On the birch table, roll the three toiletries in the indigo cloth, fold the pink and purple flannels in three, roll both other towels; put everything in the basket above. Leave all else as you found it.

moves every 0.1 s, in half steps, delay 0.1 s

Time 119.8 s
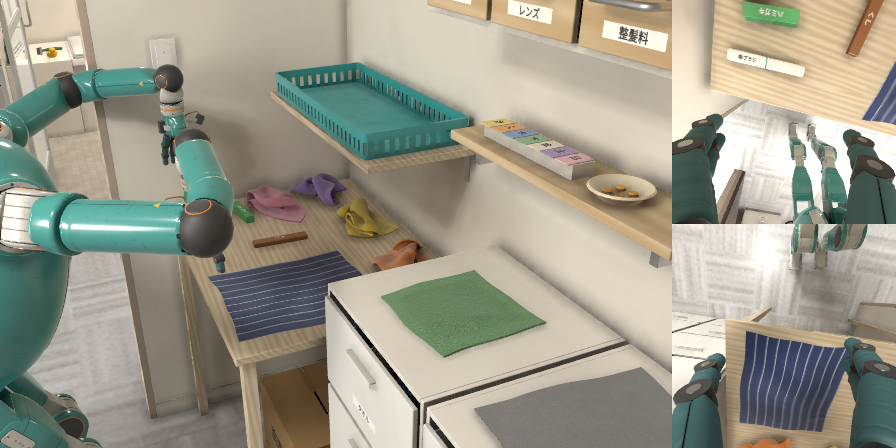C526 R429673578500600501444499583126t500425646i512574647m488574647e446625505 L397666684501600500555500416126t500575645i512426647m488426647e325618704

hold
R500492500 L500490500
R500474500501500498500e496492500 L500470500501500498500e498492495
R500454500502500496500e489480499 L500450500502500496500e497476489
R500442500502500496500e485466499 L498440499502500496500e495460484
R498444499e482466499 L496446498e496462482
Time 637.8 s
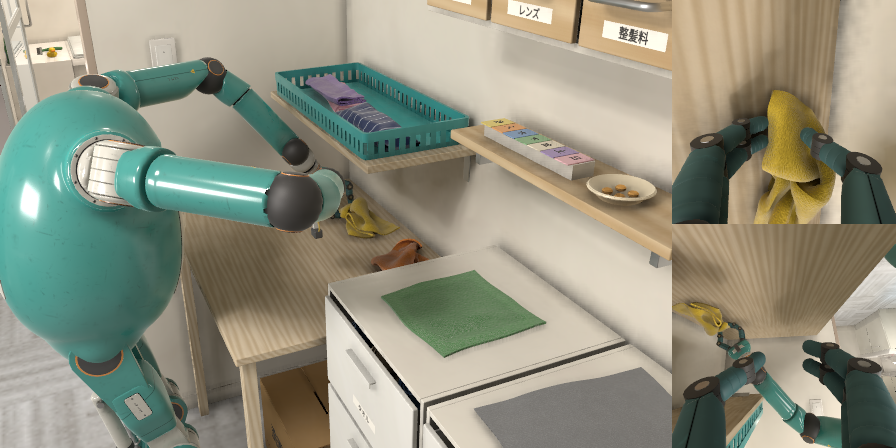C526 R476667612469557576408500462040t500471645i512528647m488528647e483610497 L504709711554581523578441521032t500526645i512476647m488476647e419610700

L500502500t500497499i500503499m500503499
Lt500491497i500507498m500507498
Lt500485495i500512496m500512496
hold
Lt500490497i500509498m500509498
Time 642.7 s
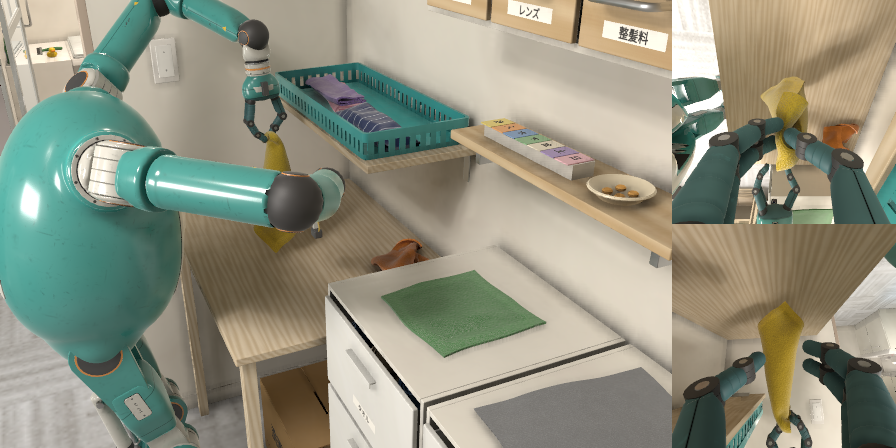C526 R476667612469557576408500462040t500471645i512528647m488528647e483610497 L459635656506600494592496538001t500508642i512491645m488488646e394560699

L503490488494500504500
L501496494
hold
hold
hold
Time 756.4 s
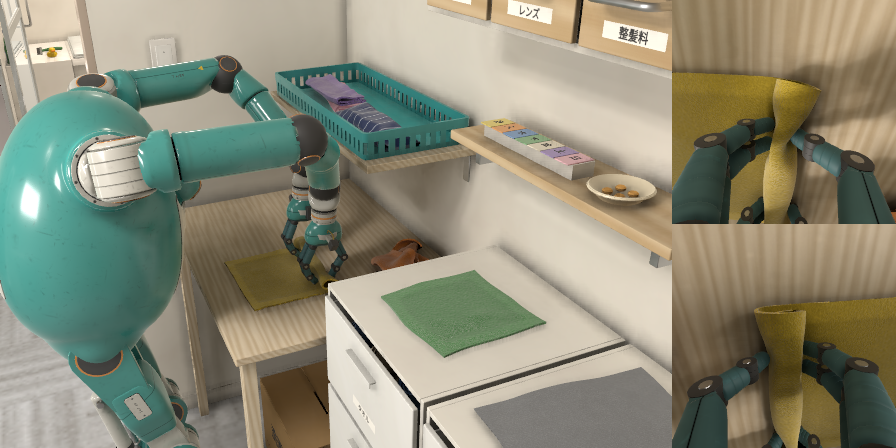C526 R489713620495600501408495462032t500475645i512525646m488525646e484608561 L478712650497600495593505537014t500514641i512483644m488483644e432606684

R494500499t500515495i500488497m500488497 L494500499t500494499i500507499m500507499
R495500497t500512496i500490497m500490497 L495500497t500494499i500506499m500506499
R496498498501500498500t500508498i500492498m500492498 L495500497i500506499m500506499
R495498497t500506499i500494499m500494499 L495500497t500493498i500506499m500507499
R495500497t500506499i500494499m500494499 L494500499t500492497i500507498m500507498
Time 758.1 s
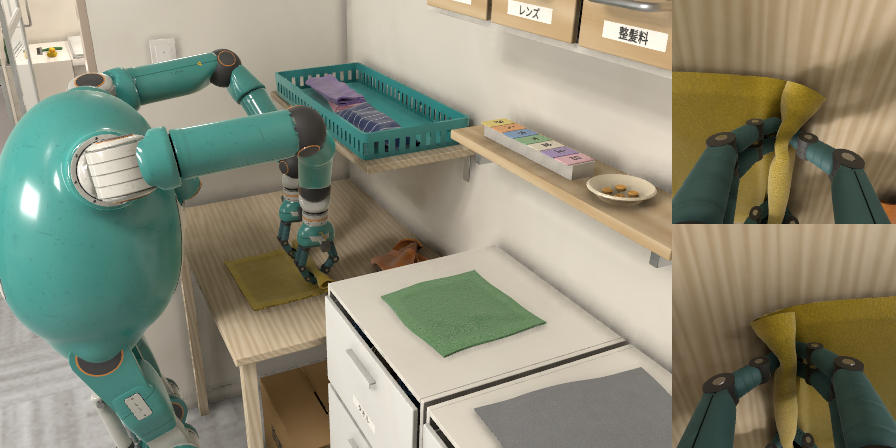C526 R486712619499600504408500462005t500490643i512512645m488511645e484603561 L475712649501600497593500538003t500510643i512490645m488489645e431602684

R502500501502500496500t500511495m500490496 L498502499502500496500
R502500501502500496500i500489496 L498500499502500496500
R504500502501500494500t500512495 L498500499503500495500
R505498503505500485500 L499500502506500487500
R504494502508500477500 L501498503509500480500e502476490
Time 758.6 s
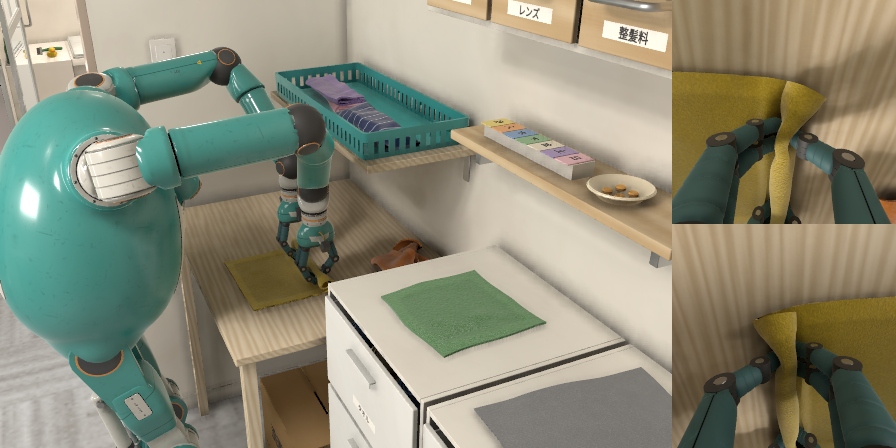C526 R486712619504600505408505462005t500490644i512512646m488511645e483601563 L474712649506600499592495538003t500510643i512490645m488489645e431599683

R504492502509500476500i500489496e490468517 L504494502509500476500e498484499
R508490502509500476500e495482506 L507490503510500474500
R508490502509500476500t500513494m500490496e496488503 L509490504510500474500t500489495i500508497m500509497
R510488502510500474500e495490506 L512488503512500475500
R511492505512500470500 L511492505513500473500i500508497
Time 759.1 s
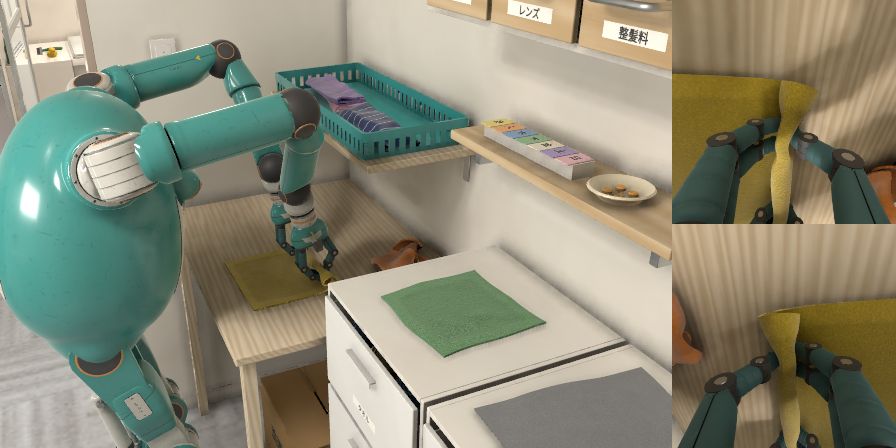C526 R488710620524596513411527463005t500489644i512511646m488511645e481596565 L476710650527596507589473536003t500510643i512490645m488490645e431596683

R514492507513500468500 L513492506513500468500
R516490508513500468500 L516490508514500467500
R516490508515500467500i500490496m500490497 L518490509514500467500
R514494504515500467500 L513494506514500467500
R508498502514500467500 L507498503514500467500e504538497
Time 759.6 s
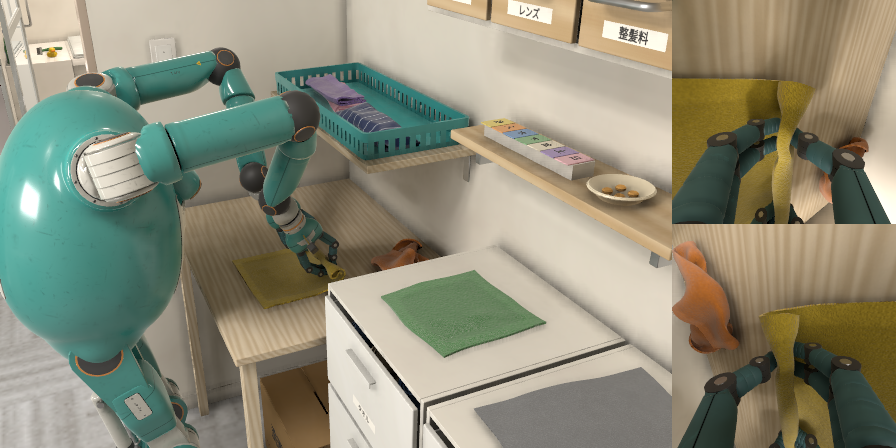C526 R493707622553581526425559469004t500488645i512510645m488509645e481600567 L481707652555581519575442530003t500511644i512491644m488490645e430605687

R502502501512500470500t500515493 L501502498512500470500e518524475
R496502498511500472500 L494506493510500474500t500487494i500508497e552482409
R495504497510500474500i500490497 L494506495510500474500m500508497e574456340
R497502496509500476500 L500498500510498474500e555474347
R495504497506500483500 L499500502507498481500e525504414
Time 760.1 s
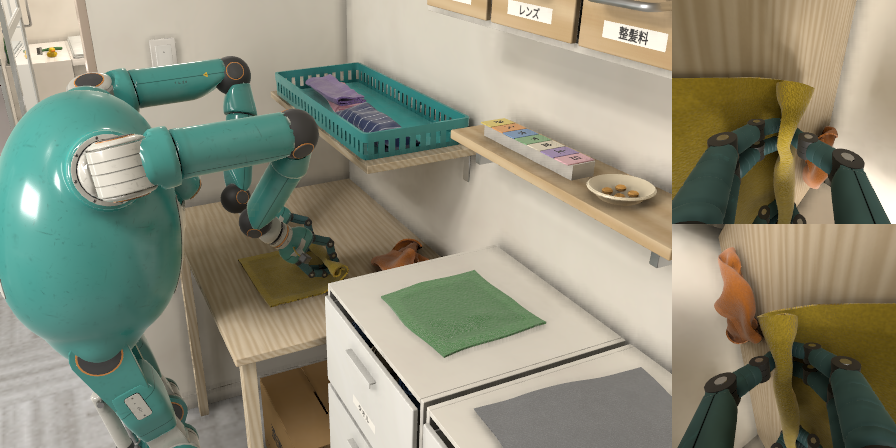C526 R493707622572561534444579477004t500488646i512509645m488508645e479610571 L481707651575561526557421522003t500511644i512491644m488491645e442602661

Rt500516492
R499500502501500498500
hold
R501502498 L501500498
hold
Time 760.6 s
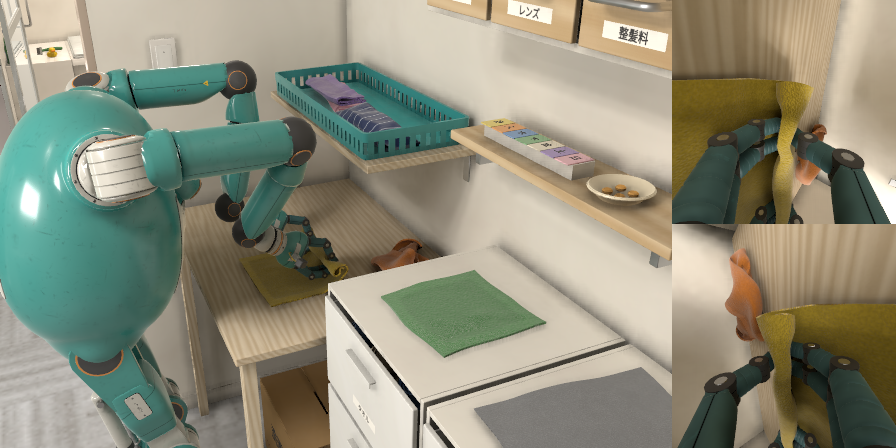C526 R493707622575556535448583479004t500487646i512509645m488508645e479612572 L481707652578556528552417521003t500511644i512491644m488491645e443603657

hold
L497500501
R498500499t500511495i500495498m500495498 L498500499499500502500t500488494e499500511
R496500498499500502500t500502498i500502500m500502500 L496500498t500492496i500504499m500505498e498500514
R495498497t500496500i500507502m500507502 L494500499501500503500t500500499i500497501m500498501e497500512
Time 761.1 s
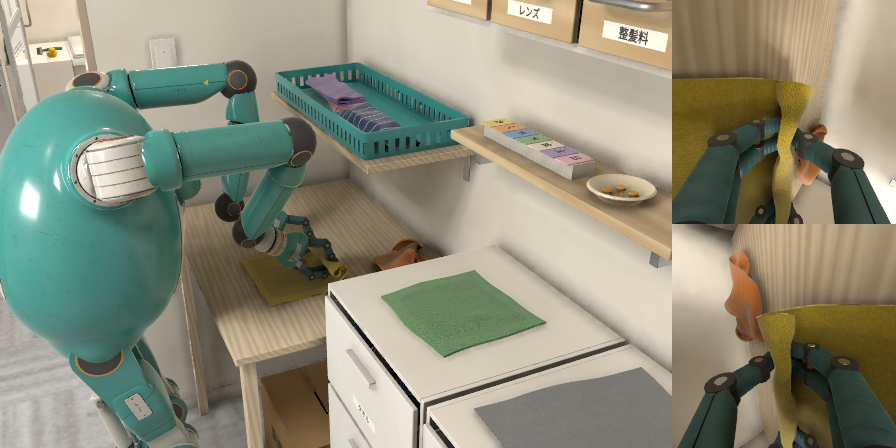C526 R493707622575556535448582479004t500487646i512509645m488508645e479612572 L481707652578557528552418522003t500511644i512492644m488491645e442603659

R495496497498500504500t500495500i500508502m500509502 L493498497500500504500t500506501i500493502m500493502e496496514
R491500496497500505500t500495500i500507501m500508502 L491500496497500505500t500507501i500491502m500492502e495496520
R491498496497500505500t500496500i500505500 L490498498497500507500t500508501i500491501m500491501e494494522
R488498497497500507500m500503500 L489498495497500507500i500495501m500495500e494494522
R485500495496500509500i500501500 L486498493497500507500t500502500i500498500e492494521
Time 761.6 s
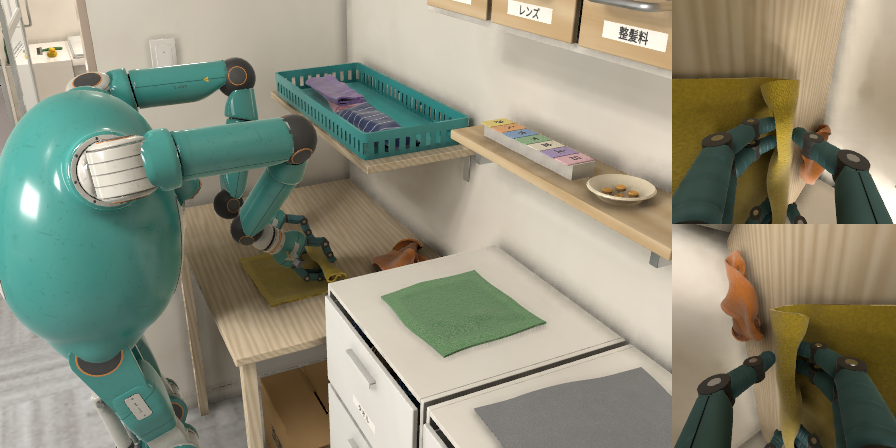C526 R491706621572560534444580477020t500481646i512518647m488518647e479610571 L478706651575561527556421523019t500519645i512482646m488482647e441602664

R483498494498500510500 L481500493496500509500t500501500i500499500e492494521
R481498493498500510500 L481498493495500511500e492492521
R478502490495500511500t500499500i500501500 L477502492497500512500e492496521
R478500490494500513500 L480498491495500511500e492492523
R478498490493500514500m500501500 L478498490494500513500t500501500i500499500m500499500e490490522
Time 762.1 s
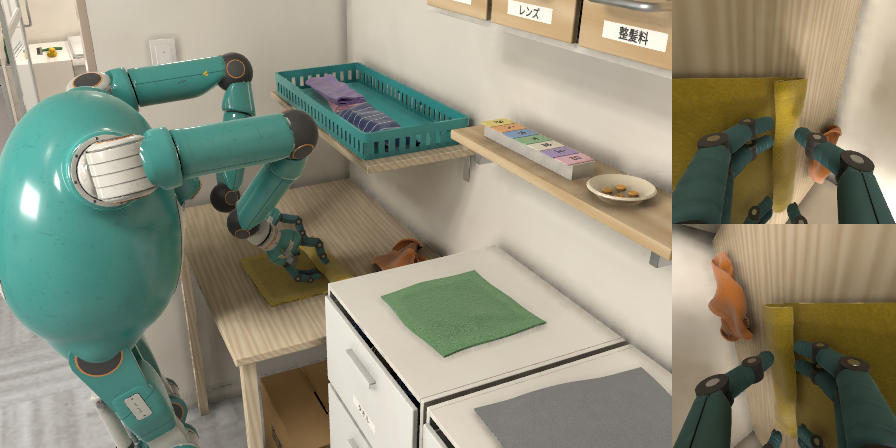C526 R485706619566568531437573474022t500480646i512519647m488519647e480606570 L473706649569569525563427526022t500520645i512481647m488481646e439600669

R477502492495500515500t500499500 L477502492495500515500e490490522
R481498493495500515500t500497500i500503500m500503500 L481500493495500515500t500503500i500497500m500497500e489488523
R484498492491500518500 L484500492491500518500t500502500e485488531
R487498494491500520500t500497500i500504500m500504500 L486496496491500520500t500504500i500496500m500496500e481486535
R492496498492500521500t500497500 L493494497491500520500e479484534
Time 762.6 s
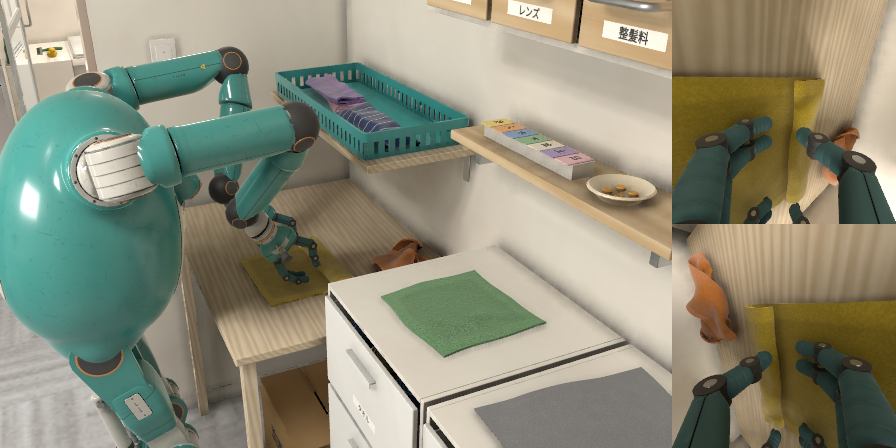C526 R479707616554580526426560469027t500477646i512522647m488521647e481601567 L467706646557580520574440530027t500523645i512478647m488479646e435597677

R496496500493500519500t500498500 L495496497492500521500e481488531
R496498498494500513500 L498498499496500514500
hold
hold
hold
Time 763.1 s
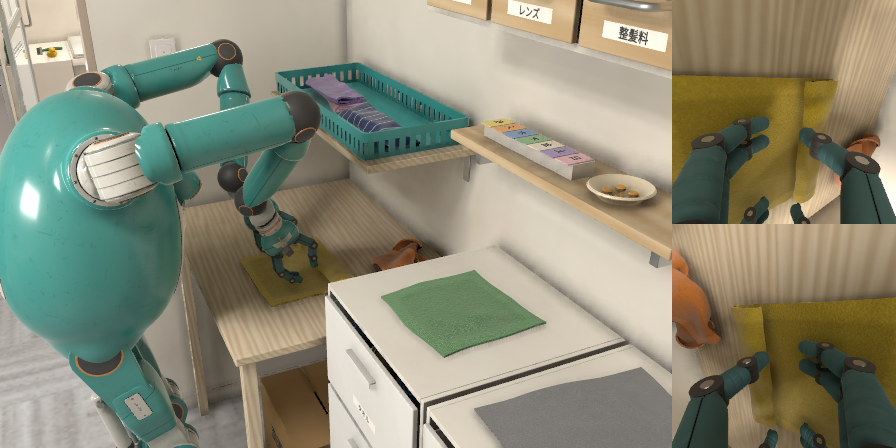C526 R478706616545587522420550467032t500475646i512524647m488524647e481598566 L466706646547587516580450533032t500525645i512476647m488476647e432595681

R503500499497500507500t500498500i500502500m500502500 L499500502497500507500t500502500i500498500m500498500e491500514
R502500496492500516500t500496500i500504500m500504500 L498500504492500516500t500503500i500496500m500496500e484498524
R501500494493502519500 L497502505493500519500t500503500e484498525
R500502491493502519500t500497500i500503500m500503500 L497502505493500519500t500504500i500496500m500496500e486498520
R502502492491500518500t500497500i500503500m500503500 L497502505492500521500
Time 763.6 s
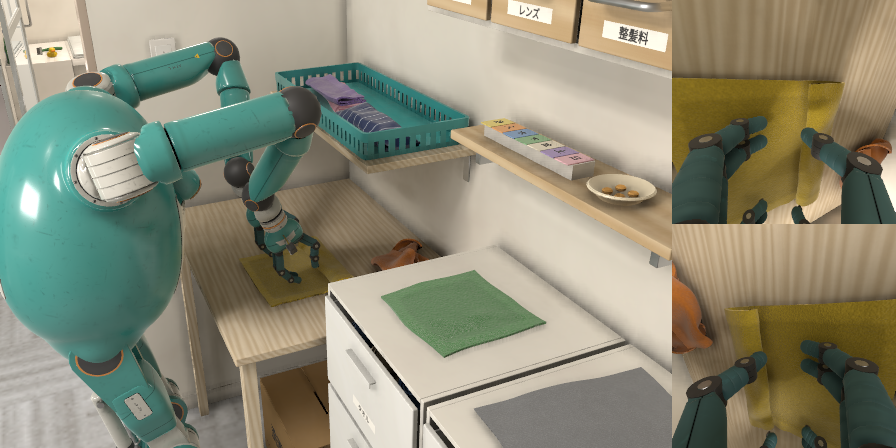C526 R478706615535592518415539465038t500472646i512527647m488527647e482594563 L465706647537592512585461535038t500528645i512473647m488473647e429595686

R500502491491500520500t500497500i500504500m500503500 L496502505492500521500t500504500i500496500m500496500
R500502491491500520500t500497500m500503500 L496502505493500519500
R499502493493500519500t500497500i500503500m500503500 L496502503491500518500t500504500i500496500m500496500e499494502
R498504499495500515500t500496500i500504500m500504500e500494500 L497502501493500514500t500504500i500496500m500496500
R497504501496500509500 L498504499496500509500t500504500i500496500m500496500
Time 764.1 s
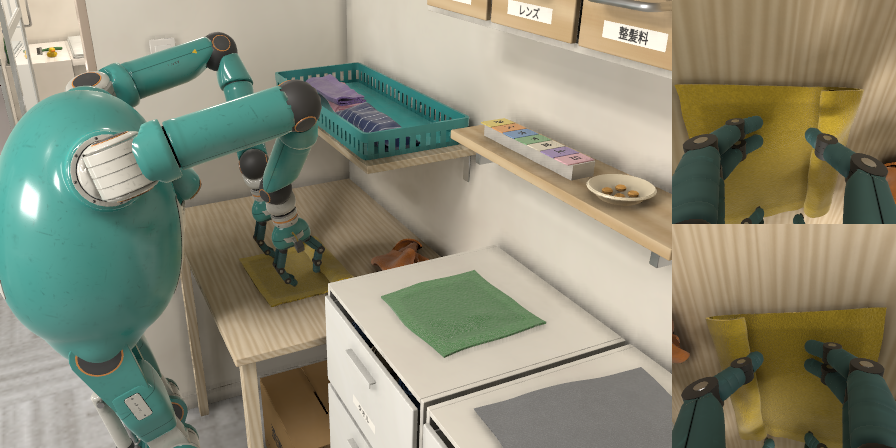C526 R478707613518598511409520463046t500468646i512531647m488531647e482591562 L464707647520598505591480537048t500533645i512468647m488468647e429592686

R497502501497500507500t500495500i500505500m500506500 L500502500497500507500t500505500i500495500m500495500
R495506497496500509500t500497500i500503500m500504500 L496506498497500507500
R499506497497500507500t500494500i500506500m500506500 L496506498497500507500t500505500i500495500m500495500
R498506499498500508500t500497500i500504500m500503500 L496506498498500508500m500496500
R498506499498500508500t500493500i500507500m500506500 L498506499498500508500t500506500i500494500m500494500
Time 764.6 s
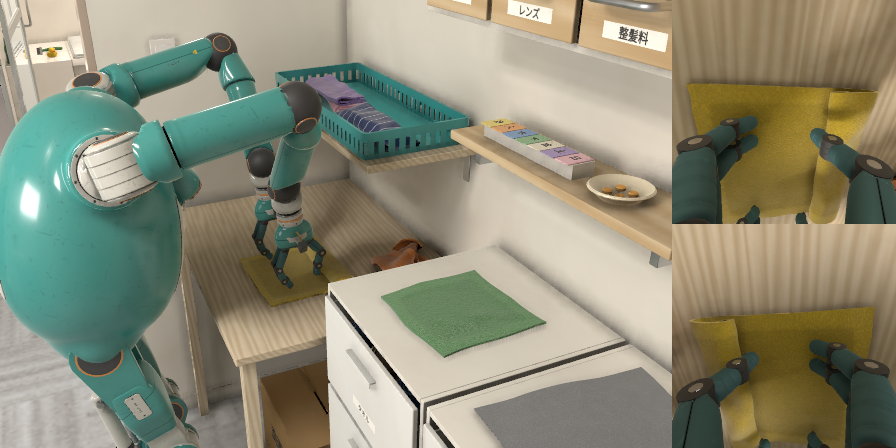C526 R477708612511599507408513462056t500463646i512536647m488536647e482592562 L463708647513599502592487538058t500538645i512463647m488463647e429592685

R498508499497500507500t500497500i500503500m500504500 L500506500497500507500t500504500i500496500m500496500
R498508499497500507500t500493500i500507500m500507500 L498508499496500509500t500506500i500494500m500494500
R500508500497500507500t500497500i500504500m500504500 L498510499497500507500t500503500i500496500m500496500
R500510500497500505500t500495500i500505500m500505500 L500510500497500505500t500504500i500496500m500495500
R500512500t500496500i500504500m500504500 L502510501t500503500i500496500m500496500
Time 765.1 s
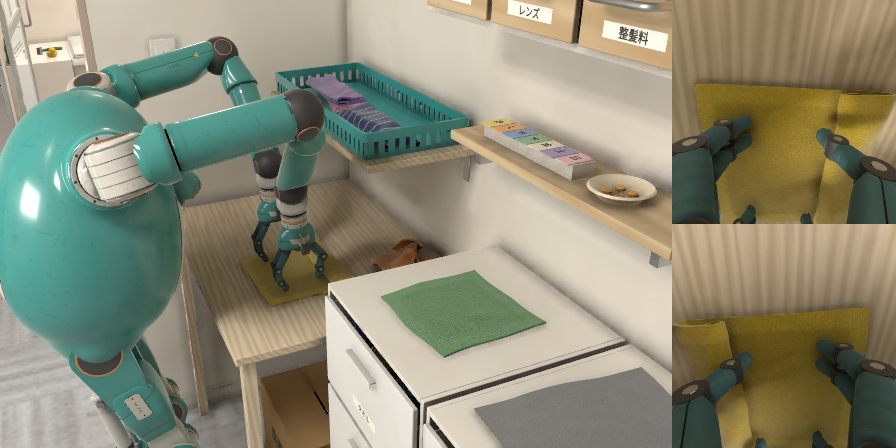C526 R476711612503600504408505462072t500455646i512544647m488544647e484597560 L463710647505600499592495538073t500545645i512456647m488456647e430595686

R500510500499500502500 L500510500499500502500t500503500
R500508500t500496500i500504500m500504500 L500508500t500504500i500496500m500497500
L500504500m500497500
R498502499t500496500i500505500m500504500 L498502499t500504500i500496500m500496500
R496502498t500496500i500506500m500506500 L496502498t500504500i500496500m500496500
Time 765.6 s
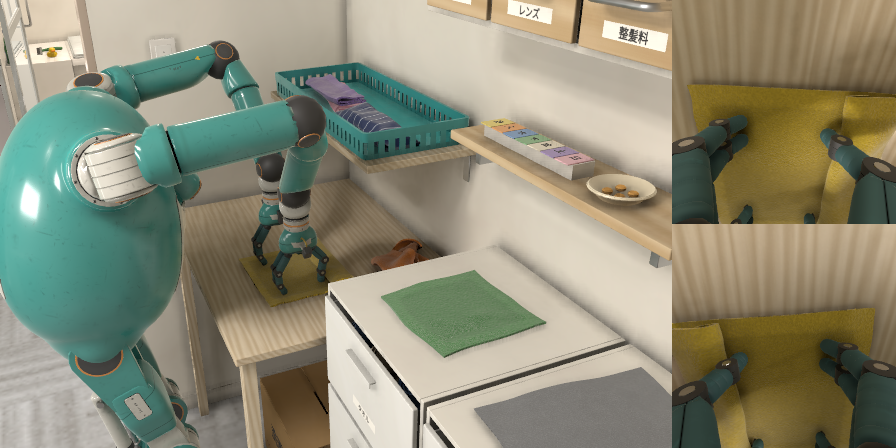C526 R476712612502600504408503462081t500450646i512548647m488548647e484598560 L463712647504600499592497538082t500550645i512451647m488451647e430597685

R495502497i500506499m500506499 L496500498i500496500
R495502497t500496500i500508499m500508499 L494500499t500504500i500494500m500495500
R495502497500500500500i500507499 L494500499m500495500
R495500497t500496499i500508499m500508499 L495500497t500504500i500492499m500493499
R495500497t500497500i500506500 L495500497499500502500i500494499
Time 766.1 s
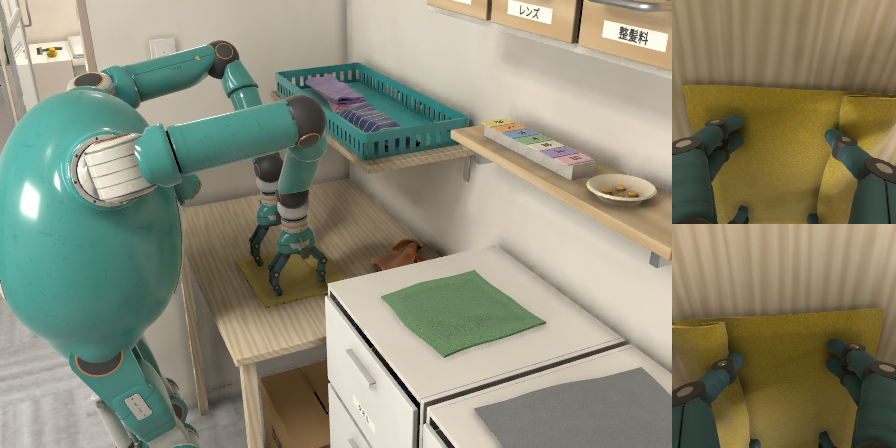C526 R475713612502600504408503462094t500445646i512556646m488556646e484598561 L461712646504600499592497538092t500555645i512446647m488446647e430597685

R495500497500500500500t500495500i500507500m500507500 L495500497t500505500i500492499m500493500
R495500497m500505500e497494505 L495500497t500503500i500496500m500498500
R495500497t500495500i500506500 L495500497t500505500i500497500m500497500
R495500497t500496500i500505500m500500501 L495500497m500499500
R495500497t500496500i500505500m500501501 L495500497t500505500i500498500m500496500
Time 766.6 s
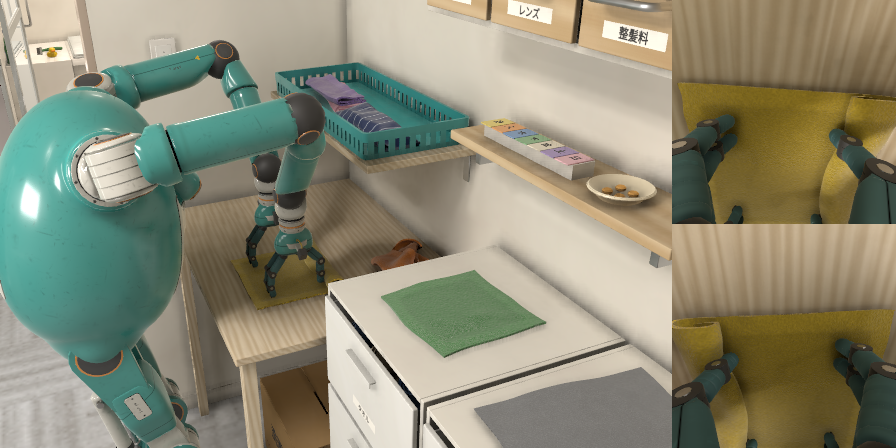C526 R473713611501600504408503462108t500439646i512565646m488564646e483597561 L460712646503600498592498538105t500561646i512438646m488440646e430597686

R495500497t500496500i500505500m500501501 L494500499t500503500m500498500
R494500499t500496500i500504500m500503500 L494500499t500505500i500496500m500496500
R494500499t500495500i500505500m500504500 L495500497t500503500i500498500
R495500497m500505500 L495500497t500505500i500495500m500495500
R496500498t500496500i500504500m500506500 L495500497t500502500i500498500m500498500
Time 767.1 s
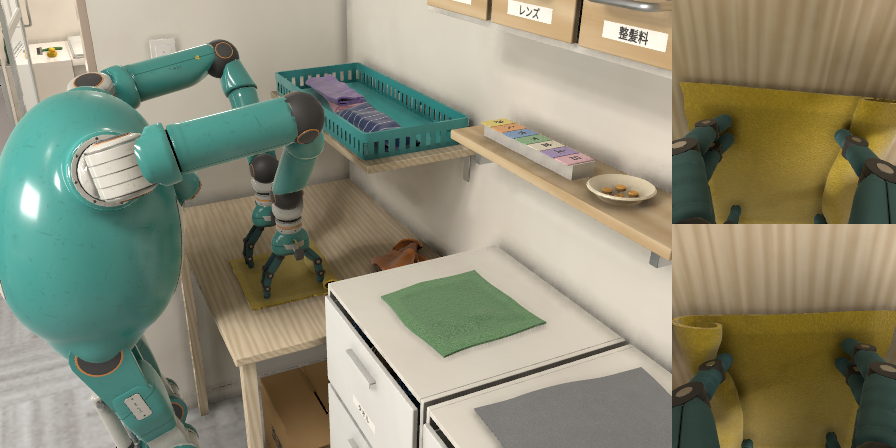C526 R472713610501600504408503462120t500432646i512572646m488567647e483597562 L458712645503600498592498538115t500567645i512435646m488435646e430596686

R496500498499500502500t500497500m500506500 L496500498t500505500i500495500m500495500
Rt500499500i500498500m500503499 Lt500502500i500498500m500498500
R500494500i500496501m500499500 L498494499
R500488500501500498500t500505501i500496502m500497501 L498488499t500499500i500501500m500501500
R500486500t500512503i500493503m500492503 L500484500
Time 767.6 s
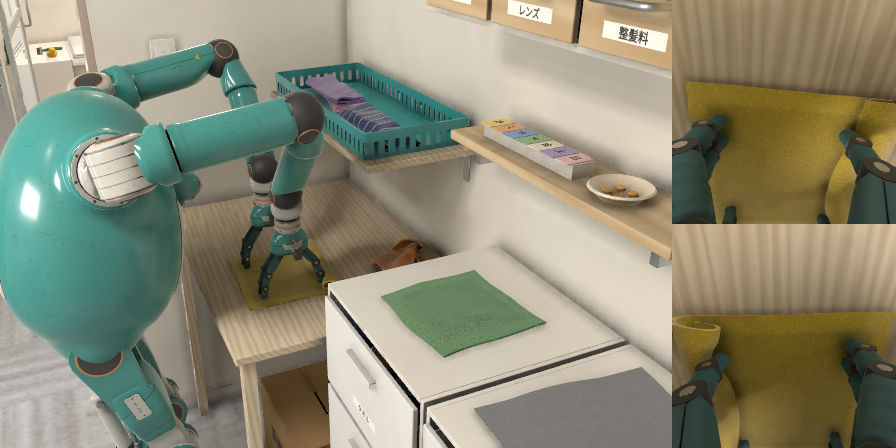C526 R471712610501600503408502462125t500430646i512572647m488571647e483596561 L457711645503600498592498538123t500571645i512430646m488430646e429595686

R498488499t500518503i500488504m500487504 L500486500501500498500
R500492500t500497499i500499499m500499499 L502492501
Rt500496499i500501499m500501499
Rt500501500i500498500m500498500 L500500500
Rt500494498i500503498m500504498
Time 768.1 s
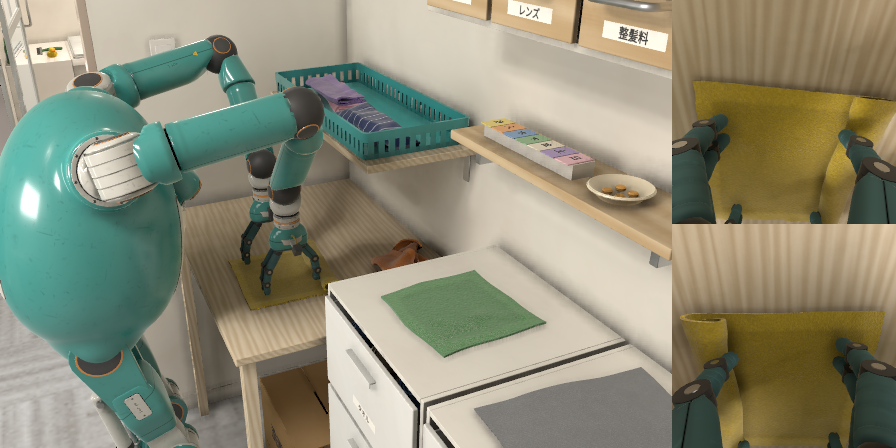C526 R471710610501600504408503462114t500435647i512567648m488566648e483594561 L458709645504600499592497538122t500570645i512432646m488431646e429594686

Rt500497498i500500498m500500498 Lt500497500i500503500m500503500
R502498501501500498500t500499499i500503499m500502499 L502498501t500495501i500505501m500504501
R504496502t500507501i500498501m500497501 L504498502t500497500i500504500m500504500
R505494503t500501500i500500499m500499500 L507496503t500499501i500502501m500502501e501492494
R507492503t500504501i500495501m500496501 L512492503501500498500t500494501i500506501m500506501e500490496
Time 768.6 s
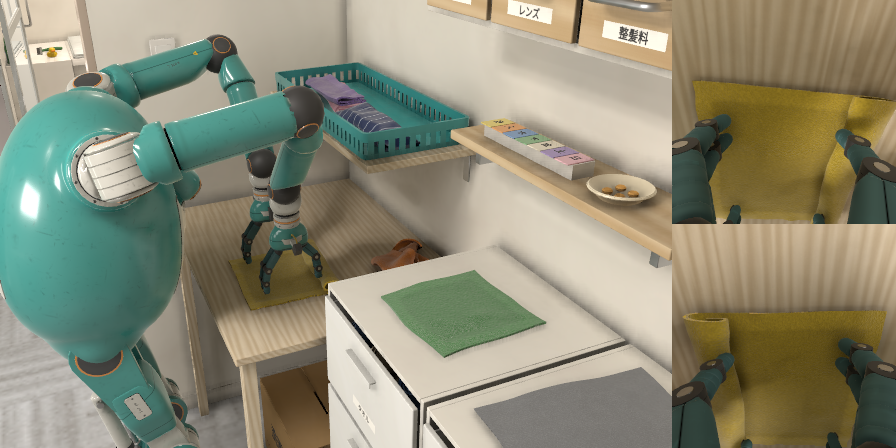C526 R471709610502600504408504462111t500438647i512566648m488565648e483594560 L458709645504600499592497538114t500566646i512436647m488435647e429593686

R510492502501500498500t500499499i500500499m500500499 L515490505t500497500i500504500m500504500e498494499
R512492503t500501499i500497499m500498499 L514492507t500497499e498496504
R513490506t500501499m500498499 L516490508t500499499i500503499m500503499
R513492506503500499500t500502499i500493499m500493499 L516492508499500497500t500498499i500504499m500503499
R513494506i500495500m500496500 L517492506t500497500i500504500m500504500
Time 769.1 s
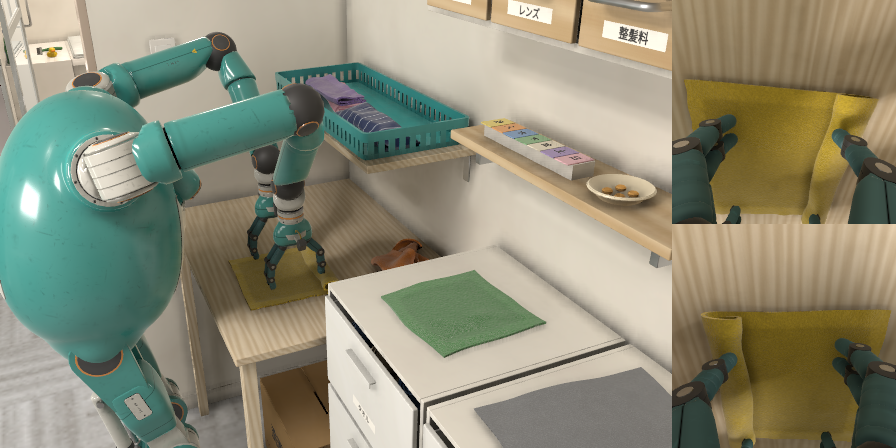C526 R475707612503600505408505462105t500439646i512562647m488562647e483592559 L462706647505600499592496538104t500562646i512441647m488441647e428592686

R511496505t500506500i500495500m500495500 L517496506t500493500i500505500m500505500
R512498503t500502500i500494500m500495500 L515498505t500496500i500505500m500505500
R514498504t500506500 L514500507t500493500i500505500m500505500
R515500505t500507500i500494500m500495500 L514500507t500498500i500505500m500505500
R514500507499500502500t500509500i500494500m500495500 L514500507t500494500i500506500m500505500
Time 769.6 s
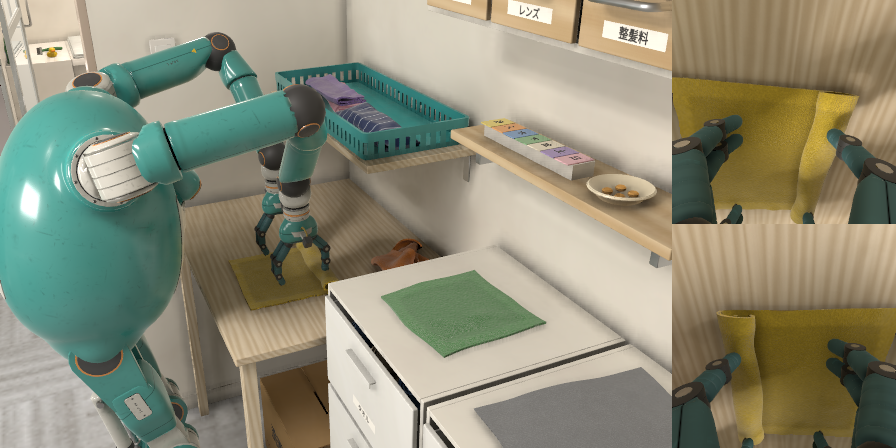C526 R478705613503600505408505462092t500445646i512554646m488554647e484593558 L467705648506600499592495538091t500555646i512448646m488447647e428593687

R514500507t500507500i500494500m500495500 L515500505499500502500t500493500m500505500
R515500505t500507500i500494500m500495500e499502502 L515500505i500505500m500505500
R517500506i500494500m500495500 L514500507t500493500i500505500m500505500
R516498508499500502500t500506500i500494500m500495500 L514500507i500505500m500505500
R514500507i500495500m500495500 L515500505499500502500t500493500i500505500m500505500
